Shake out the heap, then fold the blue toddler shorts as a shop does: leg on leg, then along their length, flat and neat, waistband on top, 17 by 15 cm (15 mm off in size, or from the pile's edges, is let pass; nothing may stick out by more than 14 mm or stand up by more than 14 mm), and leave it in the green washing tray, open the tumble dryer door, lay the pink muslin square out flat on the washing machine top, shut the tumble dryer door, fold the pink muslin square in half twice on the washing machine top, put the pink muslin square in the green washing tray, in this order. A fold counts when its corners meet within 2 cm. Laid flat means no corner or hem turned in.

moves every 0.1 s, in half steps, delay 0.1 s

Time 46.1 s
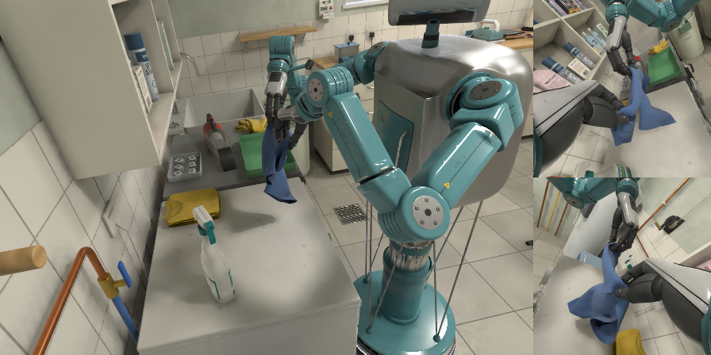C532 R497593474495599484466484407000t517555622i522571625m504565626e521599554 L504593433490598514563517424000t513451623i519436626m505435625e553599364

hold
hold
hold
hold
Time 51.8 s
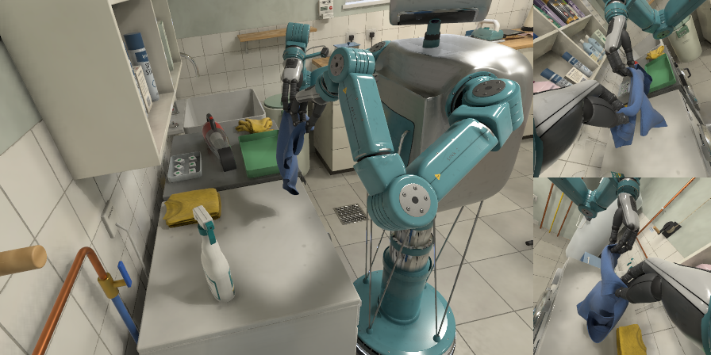C532 R509587483494599485466484407000t517555622i522571625m504565626e523597561 L516587442489599513563517424000t513451623i518437626m504435625e548595368

R379592482 L380592476
R404578489 L404578479
R472524500 L472524490
R562448514 L564448508
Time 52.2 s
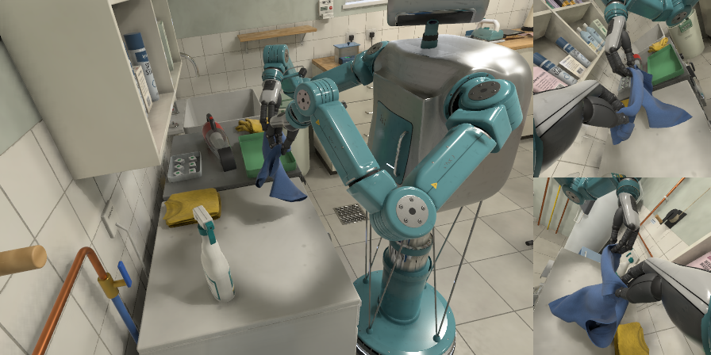C532 R493600480496599485466484407000t517555622i522571625m504565626e525603559 L500600440490599513563516424000t513451623i518437626m504435625e551602369

R618402524e485458512 L619404516
R594424522 L596424511
R534476510 L534476501
R474530500 L475530493
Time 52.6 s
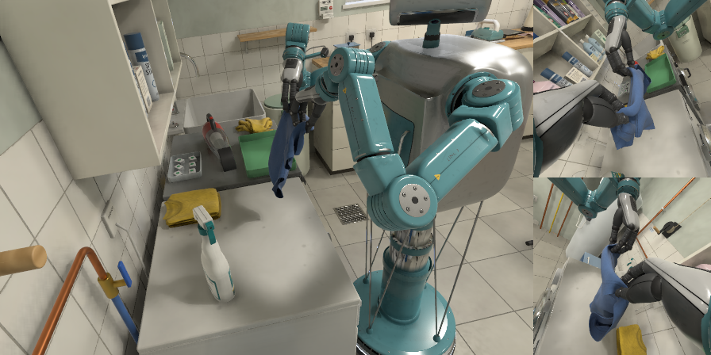C532 R510587483494599485466484407000t517555622i522571625m504565626e523597560 L516587442489599513563517424000t513451623i519437626m504435625e548595368

R447558495 L448560489
R457548498 L460548489
L485520492
hold
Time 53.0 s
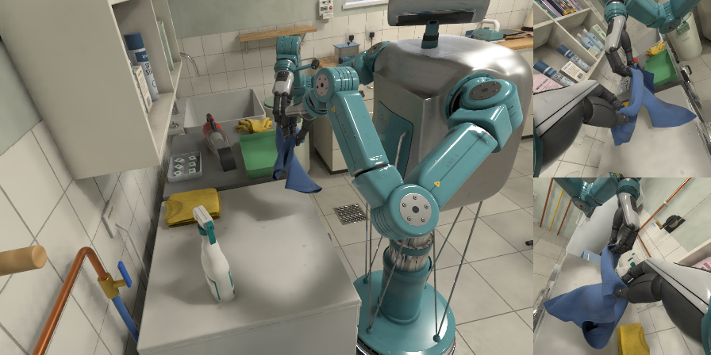C532 R502596481495599485466484407000t517555622i522571625m504565626e525602560 L509596441490599513563517424000t513451623i518437626m504435625e551600367

R499500504
hold
hold
hold
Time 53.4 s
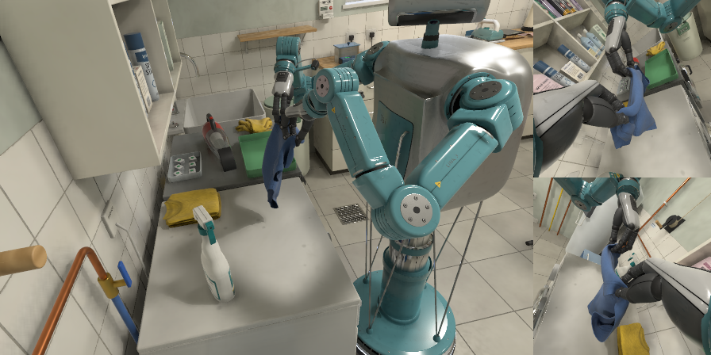C532 R502596481495599485466484407000t517555622i522571625m504565626e525602560 L509596441490599513563517424000t513451623i518437626m504435625e551600367

hold
hold
hold
hold
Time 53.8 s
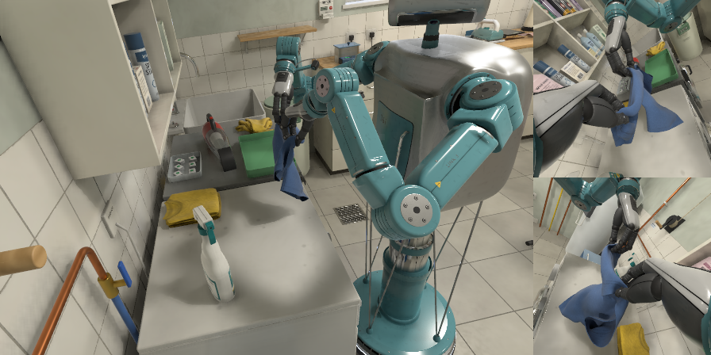C532 R502596481495599485466484407000t517555622i522571625m504565626e525602560 L509596441490599513563517424000t513451623i518437626m504435625e551600367

hold
hold
hold
hold
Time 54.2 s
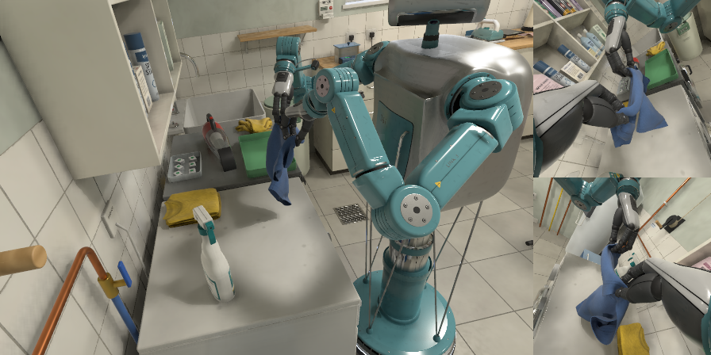C532 R502596481495599485466484407000t517555622i522571625m504565626e525602560 L509596441490599513563517424000t513451623i518437626m504435625e551600367

hold
hold
hold
hold
